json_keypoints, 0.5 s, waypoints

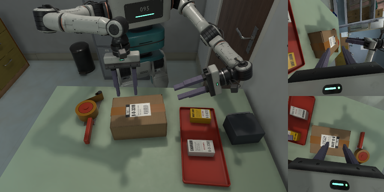R 516 -207 218, 20 -5 -98, -26 -97 0, 60. L 576 1 197, -24 -91 -34, -9 -33 94, 50. Base. Camera 1059 -276 736, -68 18 -71, 31 95 -6
{"right": {"points": [491.4, -200.0, 334.9, 526.2, -167.9, 217.6, 505.5, -245.1, 217.6]}, "left": {"points": [604.3, 109.8, 238.2, 572.5, -10.8, 230.0, 578.8, 12.3, 164.3]}, "base": [0.0, 0.0, 0.000]}

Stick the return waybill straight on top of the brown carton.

{"done": true}
